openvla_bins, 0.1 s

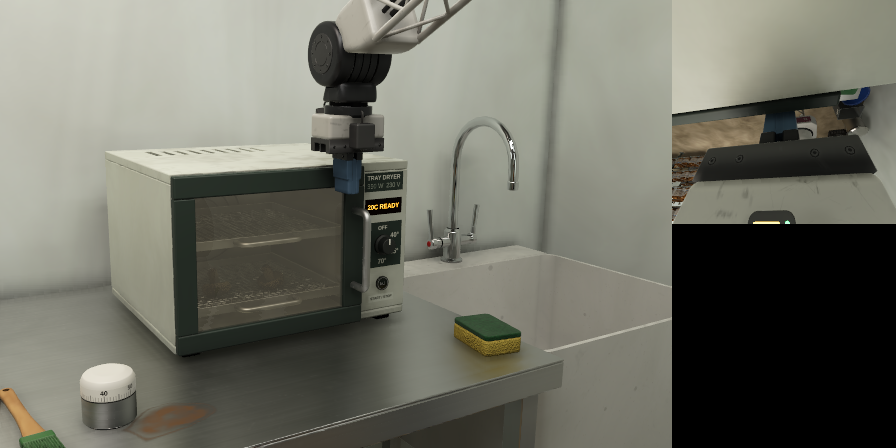R 16 -58 1063, -2 98 20, 85 -10 52, 0. Camera 1299, 1 -98 -20

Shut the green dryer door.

125 133 112 128 128 128 2
